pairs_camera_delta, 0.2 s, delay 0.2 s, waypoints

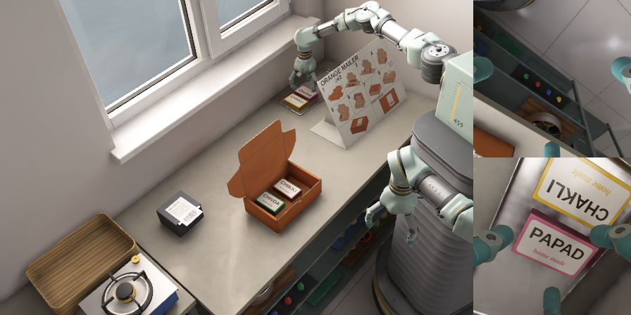R 303 -318 2002, 13 70 70, -64 -48 60, 75, tips 0 -46 146, 40 23 147, -39 22 146. L 438 182 1266, 13 70 70, 42 60 -68, 113, tips 0 65 147, 56 -32 146, -56 -32 146. Base. Camera 1291, -13 -70 -70

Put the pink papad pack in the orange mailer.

R: position x=+21 y=+22 z=+38 rotation rx=+0.1 ry=+0.1 rz=-0.5 grip=+1 thumb thumb_x=+0 thumb_y=+0 thumb_z=+1 index index_x=+0 index_y=+0 index_z=+0 middle middle_x=-1 middle_y=+0 middle_z=+0 | L: position x=+0 y=+0 z=+0 rotation rx=-0.1 ry=-0.1 rz=+0.2 grip=+1 thumb thumb_x=+0 thumb_y=+0 thumb_z=+0 index index_x=+0 index_y=+0 index_z=+0 middle middle_x=+0 middle_y=+1 middle_z=+1 | base forward=+0 left=+0 turn_left=+0.0
